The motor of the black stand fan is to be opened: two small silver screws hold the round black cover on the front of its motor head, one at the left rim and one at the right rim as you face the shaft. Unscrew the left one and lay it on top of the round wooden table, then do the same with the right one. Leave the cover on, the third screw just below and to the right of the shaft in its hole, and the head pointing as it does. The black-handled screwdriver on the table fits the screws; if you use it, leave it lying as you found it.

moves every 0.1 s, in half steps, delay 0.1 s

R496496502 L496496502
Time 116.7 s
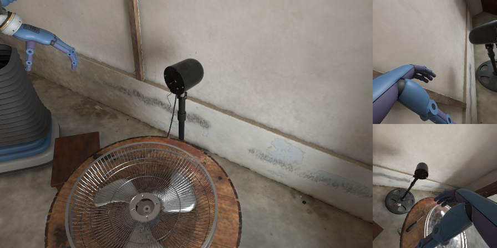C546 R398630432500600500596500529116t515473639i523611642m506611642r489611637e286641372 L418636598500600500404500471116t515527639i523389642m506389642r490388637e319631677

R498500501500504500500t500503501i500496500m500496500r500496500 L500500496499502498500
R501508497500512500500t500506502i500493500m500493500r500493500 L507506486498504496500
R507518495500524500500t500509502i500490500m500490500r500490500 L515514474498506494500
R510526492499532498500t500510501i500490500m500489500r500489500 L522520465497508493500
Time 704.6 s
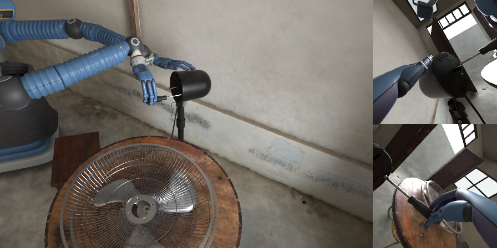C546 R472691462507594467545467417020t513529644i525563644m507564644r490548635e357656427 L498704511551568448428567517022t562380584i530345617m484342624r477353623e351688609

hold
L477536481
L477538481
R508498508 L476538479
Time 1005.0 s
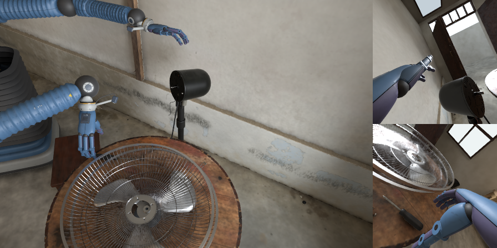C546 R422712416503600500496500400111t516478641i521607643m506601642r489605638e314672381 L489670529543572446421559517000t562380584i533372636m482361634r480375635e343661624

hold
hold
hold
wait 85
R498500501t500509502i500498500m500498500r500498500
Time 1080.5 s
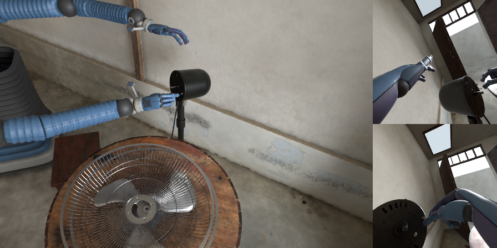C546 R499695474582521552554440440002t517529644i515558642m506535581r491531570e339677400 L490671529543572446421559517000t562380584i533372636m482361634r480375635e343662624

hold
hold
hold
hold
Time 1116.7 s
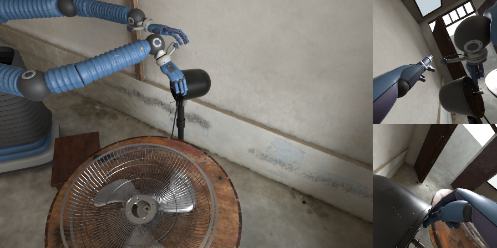C546 R505694480520598503559490420002t516529645i515559642m506534581r491531570e368659443 L489671529543572446421559517000t562380584i533372636m482361634r480375635e343662624

Rt500506499
Rt500506499
hold
Rt500507499
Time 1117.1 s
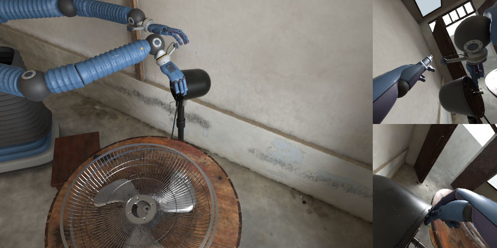C546 R505694480520598503559490420000t517535644i515559642m506535581r491531570e368659443 L489671529543572446421559517000t562380584i533372636m482361634r480375635e343662624

Rt501507499
Rt501508499
Rt501508499
Rt501509499
Rt501509499
Rt501510499
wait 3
R497496499500496500500
R496496500501492502500
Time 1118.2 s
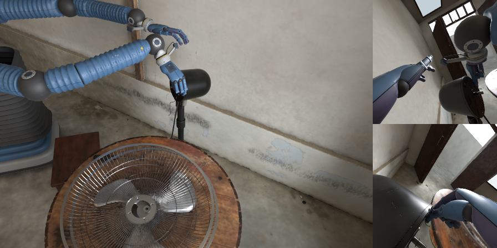C546 R505694480520598503559490420000t517539644i515560642m506535581r491531570e368659443 L489671529543572446421559517000t562380584i533372636m482361634r480375635e343662624

hold
hold
hold
R498494501
Rt500507499
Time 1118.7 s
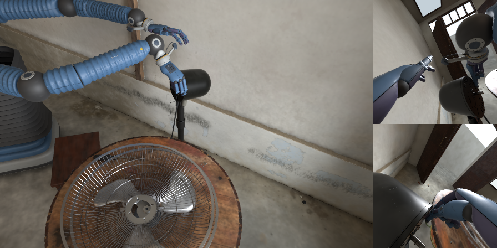C546 R505694480519598504562491422000t518541644i515561642m506535581r491531570e368659442 L489671529543572446421559517000t562380584i533372636m482361634r480375635e343662624

hold
hold
hold
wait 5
R497496503e505500513
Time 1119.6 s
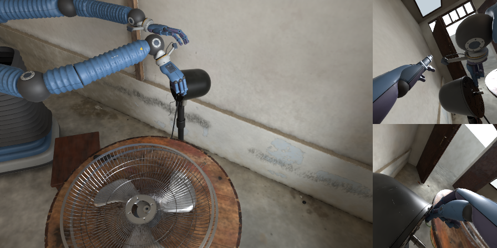C546 R505694480519598504562491422000t518541644i515561642m506535581r491531570e368659442 L489671529543572446421559517000t562380584i533372636m482361634r480375635e343662624

hold
hold
hold
hold
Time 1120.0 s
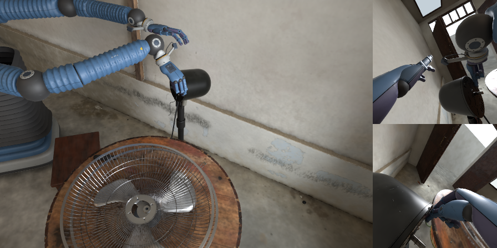C546 R505694480519598504562491422000t518541643i515561643m506535581r491531570e368658442 L489671529543572446421559517000t562380584i533372636m482361634r480375635e343662624

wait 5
R494494500
R491492499
R494484500
R498478505t499498500
R498482505t499496501
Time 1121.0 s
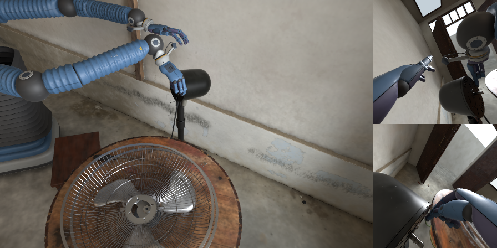C546 R504693480519598504562491422000t518543643i515559642m506535581r491531570e367658441 L489671529543572446421559517000t562380584i533372636m482361634r480375635e343662624

R497490503t499494501
Rt499498501
Rt499501500
hold
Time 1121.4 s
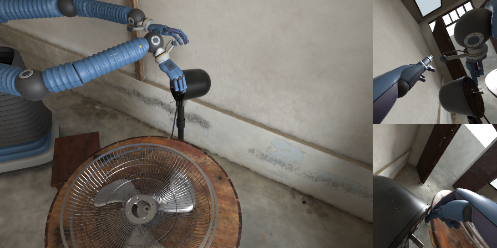C546 R504691480519598504562491422000t518541644i515558642m506534581r491531570e368657442 L489671529543572446421559517000t562380584i533372636m482361634r480375635e343662624

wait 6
R494494500
R479490491
R459484478500502500500
R436482459500508500500
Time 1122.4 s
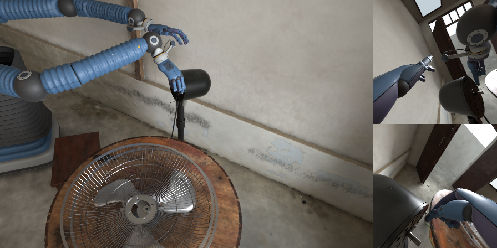C546 R502690479519598504562491422000t518542644i515558642m506534581r491531570e367657440 L490671529543572446421559517000t562380584i533372636m482361634r480375635e343662624

R420484447500512500500e465504430
R413488441501516502500e457502427 L494496500
R412490439501518502500
R413494436501520502500
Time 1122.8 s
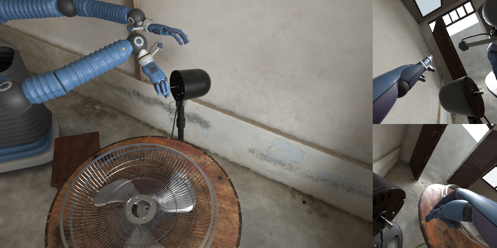C546 R485688468520598502554491416000t518542644i515558642m506534581r491531570e358657424 L489670529543572446421559517000t562380584i533372636m482361634r480375635e343662624

R415500436500522504500
R417506435500524506500e462512449 L493494503
R419510434502526506500e460510451 L493494503
R418512432502526506500e455514449
